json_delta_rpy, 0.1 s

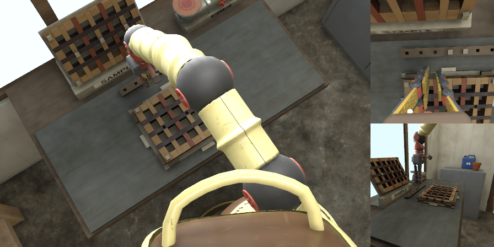R 635 291 127, 1 1 -100, 41 -91 0, 13. Camera 73 235 1479, 28 -3 -96, -15 -99 -1

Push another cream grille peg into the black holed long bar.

{"arm": {"position": {"x": -27.3, "y": -5.0, "z": 0.8}, "grip": 0.00}}
